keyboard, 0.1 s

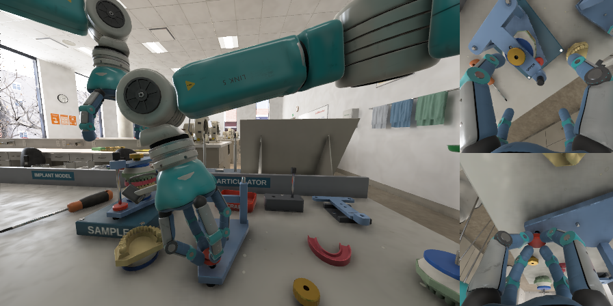R -29 158 202, 33 94 -6, 79 -24 57, 17, tips 0 -15 123, 16 0 122, 0 16 122, -15 0 122. L -235 -4 326, 0 100 1, 100 0 -8, 108, tips 0 61 123, 61 0 123, 0 -61 123, -61 0 123. Base. Camera 201, 0 11 99, 100 0 0

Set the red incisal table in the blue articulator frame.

R> f2 x15
